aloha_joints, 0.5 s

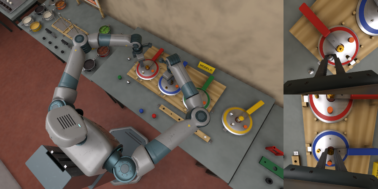R joints 84 22 -78 84 -97 99 160, 671 -89 910, 0 0 -100, 99 -15 0, 26. L joints 96 32 -99 89 -84 84 -159, 669 181 901, 0 -1 -100, -56 -83 1, 25. Torso joints 643. Base. Camera 216 -345 1961, 22 32 -92, 61 -78 -12
[1.678, 0.566, -1.729, 1.548, -1.472, 1.462, -2.770, 0.19, 1.468, 0.380, -1.362, 1.475, -1.686, 1.725, 2.794, 0.20, 0.643, 0.000, 0.000, 0.000]

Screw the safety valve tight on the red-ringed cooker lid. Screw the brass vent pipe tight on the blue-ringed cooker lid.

[1.677, 0.564, -1.729, 1.544, -1.471, 1.463, -2.776, 0.27, 1.470, 0.377, -1.361, 1.472, -1.683, 1.729, 2.795, 0.28, 0.643, 0.000, 0.000, 0.000]
